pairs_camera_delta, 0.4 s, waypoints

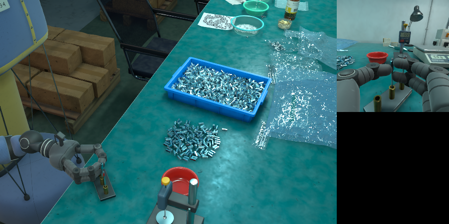R -207 172 1179, 92 28 -27, -39 60 -70, 0, tips 0 -13 159, 15 10 160, -15 9 159. Camera 978, 2 -77 -64

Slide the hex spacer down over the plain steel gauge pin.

position x=-4 y=+11 z=+8 rotation rx=+0.7 ry=+1.4 rz=-1.5 grip=-1 thumb thumb_x=+0 thumb_y=+1 thumb_z=+0 index index_x=+0 index_y=-1 index_z=-1 middle middle_x=+0 middle_y=+0 middle_z=+0
